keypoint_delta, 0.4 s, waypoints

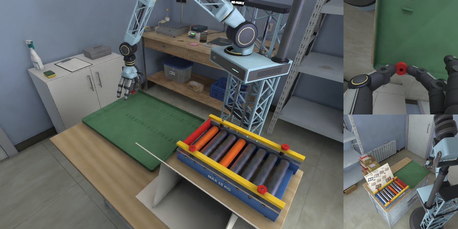R -265 659 1151, -3 100 -4, -51 -5 -86, 21, tips 0 -22 175, 30 101 174, 0 22 177, -30 100 174. Base. Camera 715, 0 60 80, 100 0 0

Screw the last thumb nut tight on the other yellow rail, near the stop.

R511401491490499487508500511t500526488i500498501m500459478r500498501 B500500500
